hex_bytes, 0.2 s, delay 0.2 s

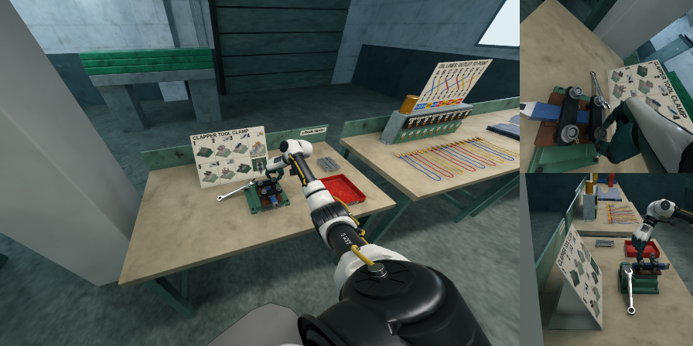R 68 574 640, 4 98 20, -98 0 21, 13, tips 18 27 124, 15 65 125, 7 45 63, -10 43 56, -22 42 51. Base. Camera 1568, 0 65 76, 100 0 0

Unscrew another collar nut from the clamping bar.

80080B80586F8F9CAAD967EB8098008008008007FA7FD8348017EB8398037F681F800800800
